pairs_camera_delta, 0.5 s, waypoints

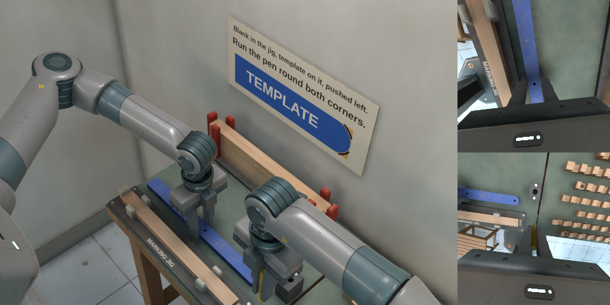R 65 264 1032, -2 71 71, 66 54 -52, 12. L -65 180 1284, 1 69 72, 75 -48 46, 32. Base. Camera 1861, -1 -70 -72

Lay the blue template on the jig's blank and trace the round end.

R: position x=+0 y=+0 z=+0 grip=-12 | L: position x=-1 y=-22 z=-24 rotation rx=+0.0 ry=+0.0 rz=-0.1 grip=-32 | base forward=+0 left=+0 turn_left=+0.0
